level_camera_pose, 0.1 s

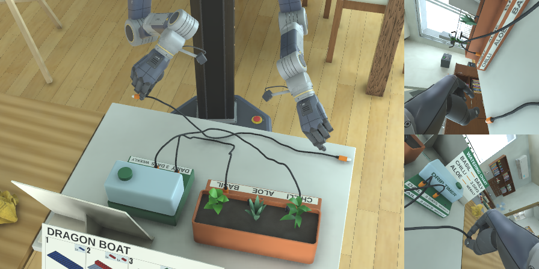R -223 1112 1145, -40 92 -3, -49 -24 -84, 0, tips 15 35 125, 16 54 126, 7 44 67, -10 41 60, -22 41 54. L 291 1195 1011, 54 81 -23, 14 19 97, 12, tips 15 -27 124, 15 -66 126, 6 -43 74, -10 -40 66, -22 -39 59. Base. Camera 2045, -3 75 66, 100 5 0
R444778536460592497451476416000t500500500i500500500m500500500r500500500l500500500 L573799503554581477514519597012t500500500i500500500m500500500r500500500l500500500 B500500500

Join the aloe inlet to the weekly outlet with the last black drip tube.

R444778536460592497451476416001t501506499i501494498l500501499 L578803505561575475525511596013i499499500
